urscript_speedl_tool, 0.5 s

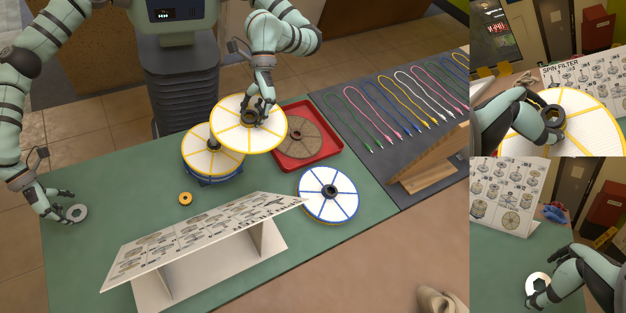R -387 725 268, 48 86 14, 27 0 -96, 46, tips 13 -1 105, 13 80 105, 5 36 63. L 82 507 441, -38 87 -32, -63 1 77, 26, tips 13 -13 104, 13 -67 105, 5 -37 53. Base. Camera 772, 7 84 53, 100 -9 0

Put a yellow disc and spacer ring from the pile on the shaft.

speedl(in_tool([-0.001, 0.001, 0.000, 0.00, 0.00, 0.00]), a=5) # right
rq_move(107) # right
set_thumb([0.000, 0.000, 0.000]) # right
set_index([0.000, 0.000, 0.000]) # right
set_middle([0.000, 0.000, 0.000]) # right
speedl(in_tool([0.070, 0.138, 0.063, -0.09, 0.00, 0.13]), a=5) # left
rq_move(220) # left
set_thumb([0.003, 0.001, 0.000]) # left
set_index([0.000, 0.000, 0.000]) # left
set_middle([0.000, -0.002, -0.002]) # left
set_base([0.000, 0.000, 0.000])
